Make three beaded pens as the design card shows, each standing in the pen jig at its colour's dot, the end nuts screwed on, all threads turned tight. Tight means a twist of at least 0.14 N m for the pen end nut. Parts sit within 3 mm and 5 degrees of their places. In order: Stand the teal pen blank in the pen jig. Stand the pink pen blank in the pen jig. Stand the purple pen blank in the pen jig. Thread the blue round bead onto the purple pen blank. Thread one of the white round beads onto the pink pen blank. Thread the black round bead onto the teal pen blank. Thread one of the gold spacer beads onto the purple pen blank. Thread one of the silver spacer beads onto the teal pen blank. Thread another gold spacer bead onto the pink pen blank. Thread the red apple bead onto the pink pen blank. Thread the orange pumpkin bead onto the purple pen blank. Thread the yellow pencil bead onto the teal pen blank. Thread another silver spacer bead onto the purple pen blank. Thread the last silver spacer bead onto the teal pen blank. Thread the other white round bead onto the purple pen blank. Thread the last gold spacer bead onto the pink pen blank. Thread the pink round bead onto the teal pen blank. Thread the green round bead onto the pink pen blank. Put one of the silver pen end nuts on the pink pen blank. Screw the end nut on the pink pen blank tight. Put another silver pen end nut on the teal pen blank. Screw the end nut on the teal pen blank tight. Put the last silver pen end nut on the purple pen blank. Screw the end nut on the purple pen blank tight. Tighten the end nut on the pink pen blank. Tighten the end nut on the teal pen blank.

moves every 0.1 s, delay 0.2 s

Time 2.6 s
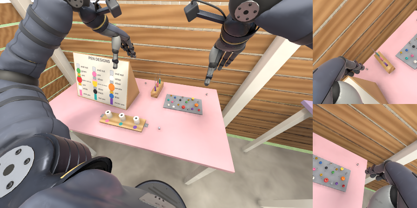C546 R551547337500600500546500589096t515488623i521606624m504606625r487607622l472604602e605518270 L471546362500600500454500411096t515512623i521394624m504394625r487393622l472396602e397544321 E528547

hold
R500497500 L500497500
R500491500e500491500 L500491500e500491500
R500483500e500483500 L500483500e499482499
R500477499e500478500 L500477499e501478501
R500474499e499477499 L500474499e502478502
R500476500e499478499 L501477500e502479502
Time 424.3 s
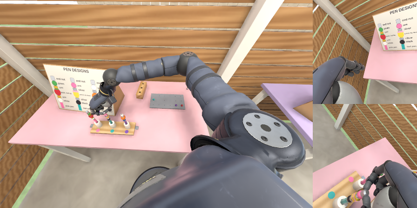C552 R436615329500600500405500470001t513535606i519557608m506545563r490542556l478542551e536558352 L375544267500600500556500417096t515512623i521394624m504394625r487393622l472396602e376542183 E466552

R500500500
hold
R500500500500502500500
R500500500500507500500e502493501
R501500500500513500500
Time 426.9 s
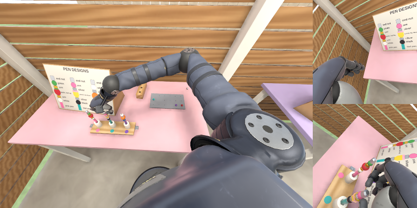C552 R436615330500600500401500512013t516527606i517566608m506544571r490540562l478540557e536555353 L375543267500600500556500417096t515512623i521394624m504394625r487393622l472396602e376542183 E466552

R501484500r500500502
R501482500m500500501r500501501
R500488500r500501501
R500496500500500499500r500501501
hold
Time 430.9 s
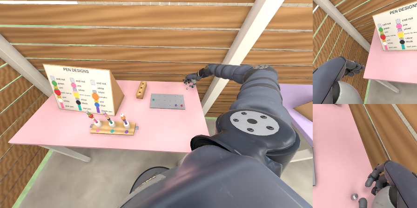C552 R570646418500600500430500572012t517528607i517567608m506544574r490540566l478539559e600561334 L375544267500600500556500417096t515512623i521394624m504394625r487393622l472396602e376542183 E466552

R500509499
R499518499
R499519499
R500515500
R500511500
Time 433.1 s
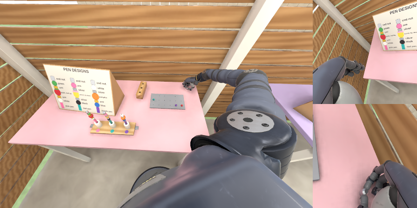C552 R570655418500600500431500572002t518534605i519558607m506544572r490540564l479539558e597566335 L375544267500600500556500417096t515512623i521394624m504394625r487393622l472396602e376542183 E466552

R483481486500494500500t500506498i501494497m500500497r500500497l500500498
R472483478500491500500m500500497l500500498
R464484472500489500500i501493497m500500497r500501497l500500498
R460484469500488501500m500500497r500501497l500501498
R459484468499487501500
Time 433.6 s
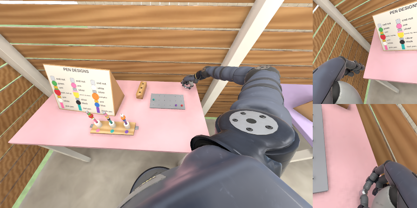C552 R561646411501600500424501565002t517534606i519557608m507544567r490540560l479540554e603559331 L375544267500600500556500417096t515512623i521394624m504394625r487393622l472396602e376542183 E466552

R459484468499487500500m500501498r500501498l500501498
R459485468499487500500
R459485468500487500500
R459485468500487500500m500501499r499501499l500501499e498495503
R459484468499487500500e495496506
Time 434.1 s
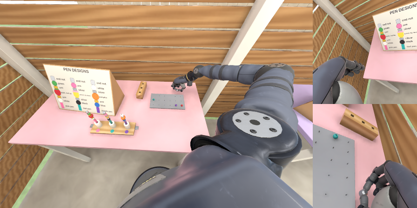C552 R541638396501600500412501547002t517534606i518557608m507545564r490542557l478541552e606556329 L375544267500600500556500417096t515512623i521394624m504394625r487393622l472396602e376542183 E466552

R459484468499488501500e494498506
R459485468499488501500e492500508
R459485468500487500500e489499510
R460485469500487500500
R459485468499487500500
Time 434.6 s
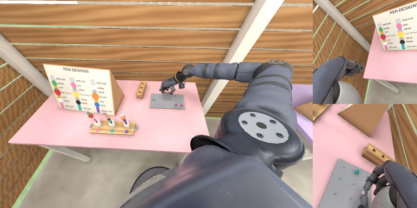C552 R519630378500600500403500526002t517534606i518557608m507545563r490542556l478542551e604555331 L375544267500600500556500417096t515512623i521394624m504394625r487393622l472396602e376542183 E466552

R459485468499487500500
R459484468500487500500
R459485469500488500500e476497517
R459486468500488501500e471495518
R459486468500487501500e467497518
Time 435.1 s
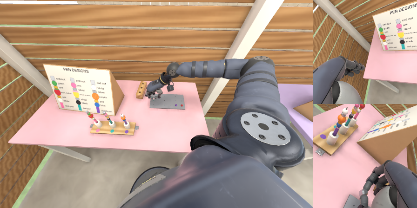C552 R495621360501600500400501499002t517534606i518557608m507545563r490542556l478542551e591555341 L375544267500600500556500417096t515512623i521394624m504394625r487393622l472396602e376542183 E466552

R459487468499487500500
R459487468499488500500
R459488468500488500500
R460489469500487500500
R462489470500488501500
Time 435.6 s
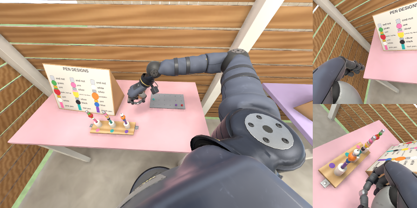C552 R475614344501600500402501479002t517534606i518557608m507545563r490542556l478542551e576553348 L375543267500600500556500417096t515512623i521394624m504394625r487393622l472396602e376542183 E466552

R469491475500491501500e464497506
R478494482500494500500e473495504 Le500500498
R487497490500496500500
R495499496
hold
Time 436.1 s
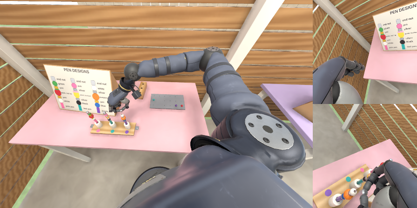C552 R457610330501600500408501461002t517534606i518557608m507545563r490542556l478542551e556553353 L375544267500600500556500417096t515512623i521394624m504394625r487393622l472396602e376543183 E466552

hold
hold
R503502499
R505504499500500501500
R505505499
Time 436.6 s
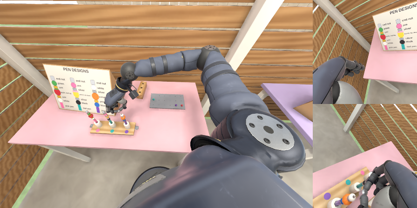C552 R456609329501600500409501459002t517534606i518557608m507545563r490542556l478542551e554553353 L375544267500600500556500417096t515512623i521394624m504394625r487393622l472396602e376542183 E466552

R504505499
R502504499
R501504500
R499504500
R499504500
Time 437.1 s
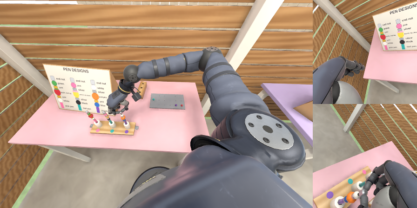C552 R458612329500600500409500459002t517534606i518557608m507545563r490542556l478542551e556554353 L375544267500600500556500417096t515512623i521394624m504394625r487393622l472396602e376542183 E466552

R500503500
R501502500
hold
hold
R500500500
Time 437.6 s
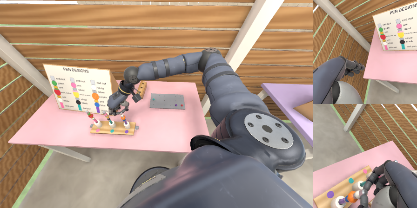C552 R458613329500600500409500459002t517534606i518557608m507545563r490542556l478542551e556555353 L375544267500600500556500417096t515512623i521394624m504394625r487393622l472396602e376542183 E466552

hold
Rt501507497i502492495r500501500
R500500500t501508496i502491494
R500501500500501500500t501509496i502490494
R500501500500504500500
R501501500500508500500
R501500500500516500500
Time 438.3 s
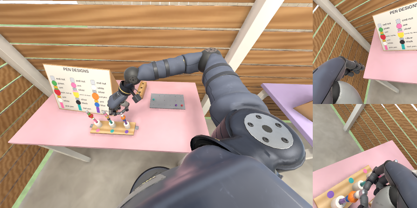C552 R457614329500600500408500460002t517534606i519557608m507545563r490543556l478542551e556555353 L375544267500600500556500417096t515512623i521394624m504394625r487393622l472396602e376542183 E466552

R502500500500524500500
R502501500500531499500
R502501500500537499500
R501500499500542500500
R501500499500547500500
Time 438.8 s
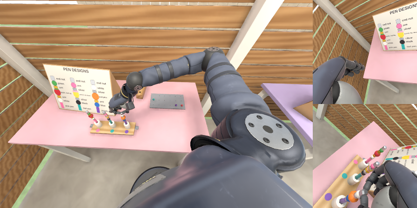C552 R458614329501600500400501508002t517534606i519557608m507545563r490543556l478542551e558554353 L375544267500600500556500417096t515512623i521394624m504394625r487393622l472396602e376542183 E466552

R501500499500550500500
R501500499501552500500
R501500499501553499500
R501500498500553499500e445510493
R501500497500549499500e447495492
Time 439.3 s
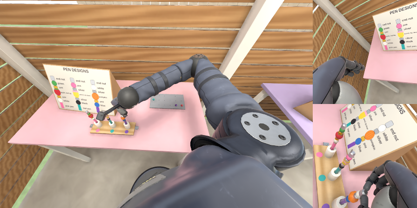C552 R459614329499600499445500583002t517534606i519557608m507545563r490543556l478542551e541562352 L375544267500600500556500417096t515512623i521394624m504394625r487393622l472396602e376542183 E466552

R501500498501539498500e457485493
R501500498501527498500e469482494
R501500499500514499500
hold
hold
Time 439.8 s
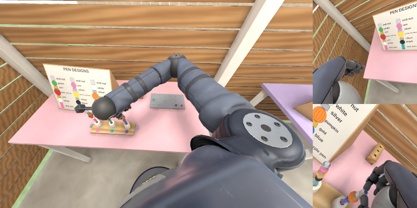C552 R459614328500600500502500600002t517534606i519557608m507545563r490543556l478542551e524558350 L375544267500600500556500417096t515512623i521394624m504394625r487393622l472396602e376542183 E466552

hold
hold
Rt501506498i501494497
R500500499500497500500t500501500i500499500e499490500
R500500500500488500500t500499500i500501500e506481503
R500500501500478500500t500497500i500503500
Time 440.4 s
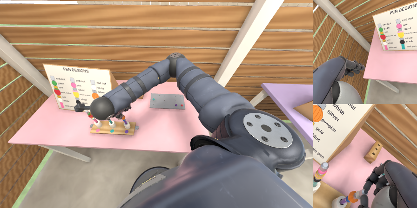C552 R459614328500600500504500600002t517534607i519557608m507545563r490543556l478542551e523558349 L375544267500600500556500417096t515512623i521394624m504394625r487393622l472396602e376542183 E466552

R500500502499466500500t500496499i500503499
R500500501499456500500t500496500i500503499
R501499502500451500500t500498500i499504500m500499502r500499501l500499501
R500499501500450500500t500501500m500499505r500499502l501498504
R499499501500449501500m500500506r500498506l500499503
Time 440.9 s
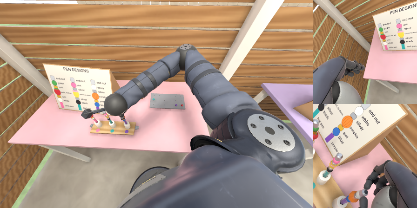C552 R459614328501600499448501586009t517529606i518561607m507545563r490543556l478542551e540550353 L375543267500600500556500417096t515512623i521394624m504394625r487393622l472396602e376542183 E466552

R498499501499450501500m500500506r500499504l501498505e538488499
R499500501499456501500m500500505r500499507l500500503
R499499501499462501500m500499505l500500503
R499500501499464501500l500500502
R498499501500466501500r500500502
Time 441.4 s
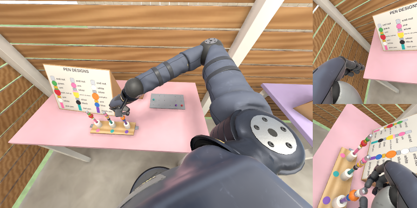C552 R458614329501600500403501522009t517530606i518564608m507545570r490541562l478540556e555546353 L375544267500600500556500417096t515512623i521394624m504394625r487393622l472396602e376542183 E466552

R498499501500468501500
R498499500500467500500l501500501e497522502
R499500500500462500500e491542501
R500501499499457500500
R499501499499454500500l500499501
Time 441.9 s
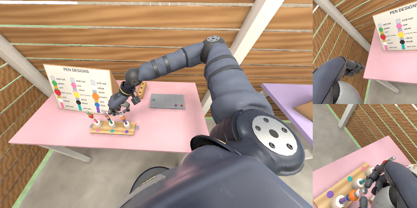C552 R458614329501600501408501461008t517530606i518564608m507544574r490541566l478540558e555547353 L375544267500600500556500417096t515512623i521394624m504394625r487393622l472396602e376543183 E466552

R498500499500451500500
R498500498500450500500
R499500498500450500500
R500500498500457500500e460498494
R500500499501467500500
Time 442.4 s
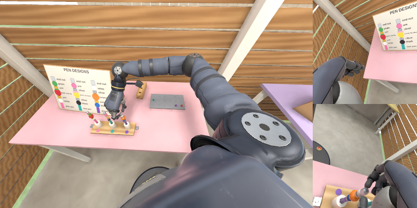C552 R457615328500600500469500405008t517530606i518564608m507544574r490541566l478539560e539560352 L375545267500600500556500417096t515512623i521394624m504394625r487393622l472396602e376543182 E466552

R500499500501480500500
hold
R501500501
hold
hold
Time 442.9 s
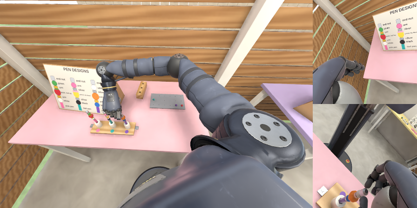C552 R457614328500600499519499402008t517530606i518564608m507544574r490541566l478539560e526559350 L375544267500600500556500417096t515512623i521394624m504394625r487393622l472396602e376542183 E466552

hold
R499500499t500505500i500495500
R498500498500501500500
R499500498500503500500
R500500499500506500500t500501500i500497500
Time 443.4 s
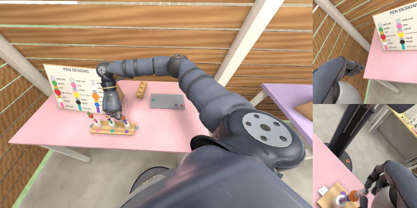C552 R457614327500600500518500402004t517534606i518561608m507544574r490541566l478539560e526559350 L375544267500600500556500417096t515512623i521394624m504394625r487393622l472396602e376542183 E466552

R501500501500513500500t501500498i501497498r500500499l501500499
R501500501500522500500t501504497i501494496m500500497r500500497l501500497
R501500501500534500500t501507496i502492495e531499506
R501500502500543500500m500500497r500500497
R501499502500548500500t501508497i501492497m500500497r500500497l501501497e543493505
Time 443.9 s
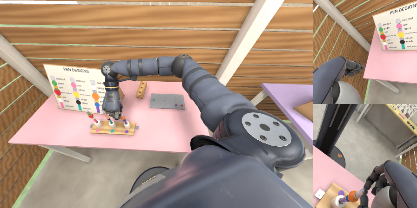C552 R457614327500600500485500401002t518534605i519558607m507544571r490540564l479539557e535560352 L375544267500600500556500417096t515512623i521394624m504394625r487393622l472396602e376542183 E466552

R502500501500549500500m500500497
R502500501500547501500t501509496m500500497r500500497
R501500501500544501500m500500497r500500497l500500498e530483500
R501500501500541500500
R501500500500538500500m500500497r500501497l500500498e513489499 Le499501501
